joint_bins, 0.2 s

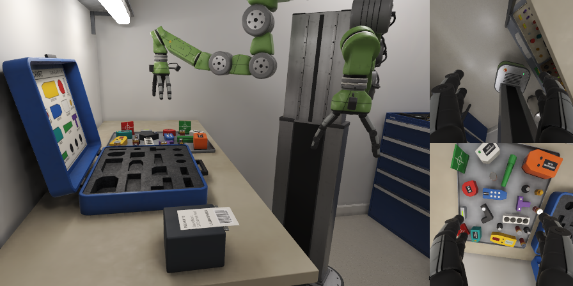R joints 74 -10 90 37 112 158 -21, 204 -611 1081, 0 0 -100, 52 86 0, 126, tips 18 -74 147, 18 74 147, -18 74 147, -18 -74 147. L joints 6 -50 88 79 69 -159 164, 370 229 1026, 0 0 -100, 19 -98 0, 126, tips 18 74 147, 18 -74 147, -18 -74 147, -18 74 147. Torso joints 805. Base. Camera 1179 376 1225, -79 -55 -26, -58 82 3

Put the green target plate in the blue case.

144 129 124 132 127 130 136 255 128 128 128 128 128 128 128 128 128 128 128 128 128 128 128 128 128 128 128 255 128 128 128 128 128 128 128 128 128 128 128 128 128 128 128 128
